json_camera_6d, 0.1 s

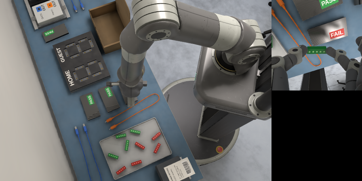R -20 10 1321, -1 28 96, 1 -96 28, 42, tips 0 -34 176, 30 96 176, 0 32 178, -30 96 176. Camera 1365, 0 -31 -95
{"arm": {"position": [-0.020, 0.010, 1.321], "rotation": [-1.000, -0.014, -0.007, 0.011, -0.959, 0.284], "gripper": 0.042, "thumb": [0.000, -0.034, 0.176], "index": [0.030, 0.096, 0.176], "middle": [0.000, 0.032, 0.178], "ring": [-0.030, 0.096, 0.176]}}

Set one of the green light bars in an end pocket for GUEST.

{"arm": {"position": [-0.053, -0.034, 1.330], "rotation": [-0.999, 0.041, -0.034, -0.049, -0.958, 0.284], "gripper": 0.028, "thumb": [0.000, -0.026, 0.174], "index": [0.030, 0.095, 0.176], "middle": [0.000, 0.020, 0.175], "ring": [-0.030, 0.095, 0.176]}}
